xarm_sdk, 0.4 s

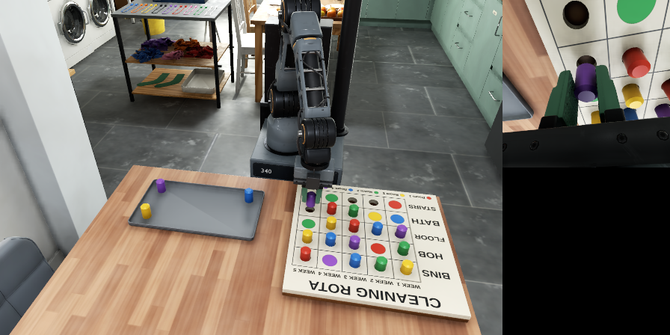R 420 113 1004, 0 0 -100, -3 100 0, 23. Base. Camera 1215 131 1665, -79 -18 -59, -21 98 -1
arm.set_servo_cartesian([420.1, 112.8, 1003.9, -179.9, -0.2, -178.4])
arm.set_gripper_position(206)
base.move(0.0, 0.0, 0.0)

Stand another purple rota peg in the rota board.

arm.set_servo_cartesian([420.9, 112.7, 981.0, -179.9, -0.2, -178.5])
arm.set_gripper_position(0)
